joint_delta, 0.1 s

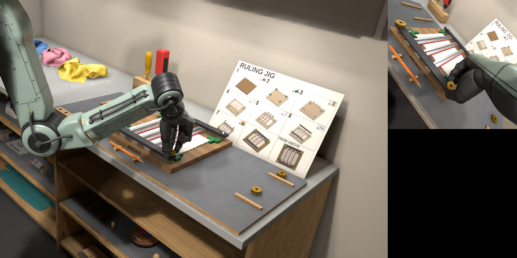R joints 49 9 115 35 -106 -53, 455 -246 838, -1 0 -100, 94 34 -1, 27, tips 19 33 149, 30 79 150, 8 79 150, -13 49 79. Torso joints 591. Base. Camera -349 -937 1406, 72 55 -42, 65 -75 12

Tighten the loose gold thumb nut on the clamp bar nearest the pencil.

R497489515484517533493t500502500i500495500m501497500r500500500 B500500500
